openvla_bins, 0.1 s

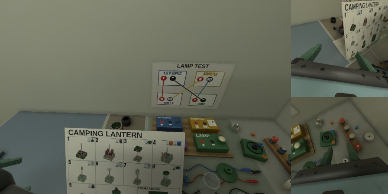R 582 235 504, 21 23 95, 95 18 -25, 44. L -379 236 408, 58 7 81, 71 44 -55, 110. Base. Camera 629, 0 -81 -58

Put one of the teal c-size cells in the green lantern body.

142 132 136 123 130 131 103 128 128 128 128 128 128 255 128 128 128
